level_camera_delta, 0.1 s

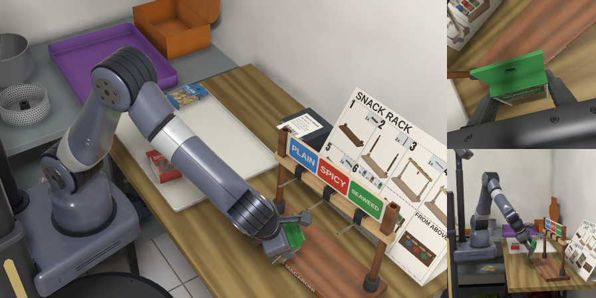R 131 980 799, 37 84 39, 28 30 -91, 64. Base. Camera 1121, 0 67 75, 100 0 0

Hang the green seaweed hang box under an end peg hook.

R526495478497489485497
